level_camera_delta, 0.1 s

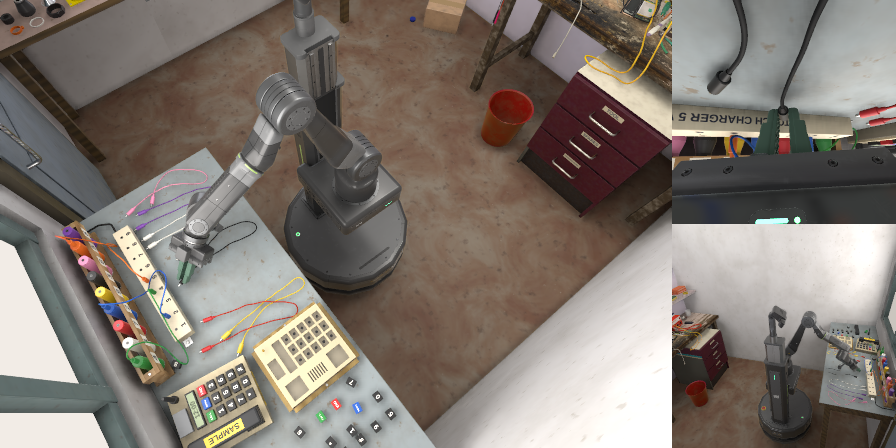R -451 1125 350, -38 70 -60, 86 4 -51, 10. Base. Camera 1155, -2 91 41, 100 2 0

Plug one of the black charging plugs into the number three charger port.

R506471499514481519490
